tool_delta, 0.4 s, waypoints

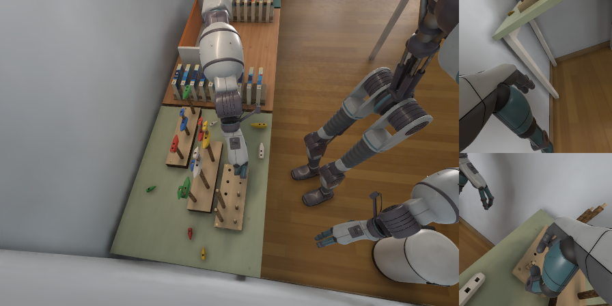R -16 797 354, 2 100 -5, 6 -5 -100, 18, tips 24 31 133, 25 86 135, 8 54 93. L 348 975 123, 0 100 0, 96 0 27, 119, tips 21 14 152, 30 -130 154, 6 -130 154. Base. Camera 1627, -7 89 46, 100 8 0

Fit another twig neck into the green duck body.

R497504505498499503501t500500500i500500500m500500500 L500500500500500500500t500500500i500500500m500500500 B500500500
